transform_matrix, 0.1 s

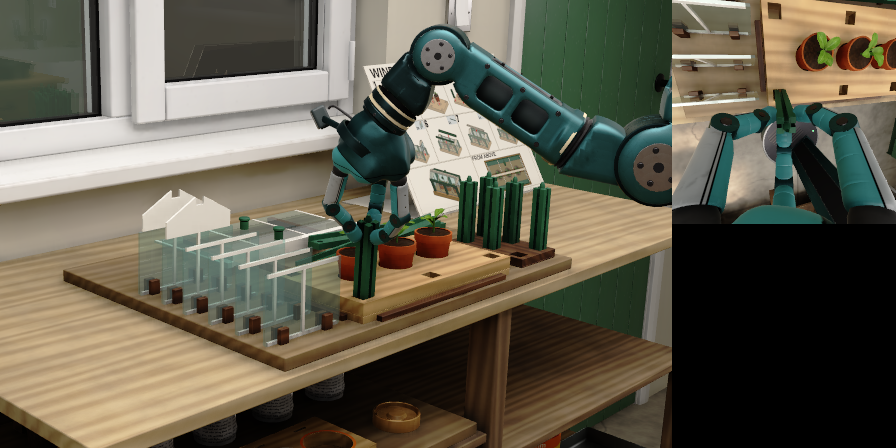R 544 -126 1042, 3 -35 -93, -95 -31 9, 16, tips 0 -17 152, 17 10 153, -11 7 151. Base. Camera 534 1150 1380, 4 -97 -25, -100 -5 3
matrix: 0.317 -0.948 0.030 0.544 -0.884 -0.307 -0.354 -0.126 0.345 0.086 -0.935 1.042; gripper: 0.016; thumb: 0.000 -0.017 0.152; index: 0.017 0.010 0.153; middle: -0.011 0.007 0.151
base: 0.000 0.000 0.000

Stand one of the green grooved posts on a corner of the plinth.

matrix: 0.317 -0.948 0.029 0.544 -0.886 -0.307 -0.348 -0.124 0.339 0.085 -0.937 1.042; gripper: 0.001; thumb: 0.000 -0.006 0.147; index: 0.003 0.000 0.145; middle: -0.005 0.003 0.147
